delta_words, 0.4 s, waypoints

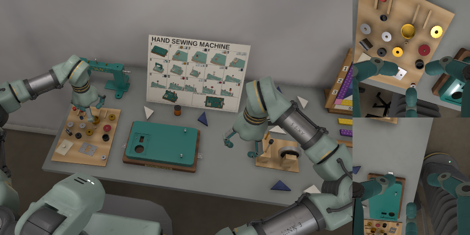R 210 758 420, 0 100 0, -48 0 -88, 56, tips 0 -36 146, 31 18 147, -31 18 147. L -322 910 642, 0 100 -1, 72 1 70, 44, tips 0 30 133, 26 -15 132, -26 -15 132. Base. Camera 1047, 1 83 56, 100 -1 0

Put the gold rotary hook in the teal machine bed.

R right 0 tipaway 0 close 1t500500500i500500499m500500499 L left 13 down 73 away 39 ccw 15 open 1t500500500i500500500m500500500 B500500500
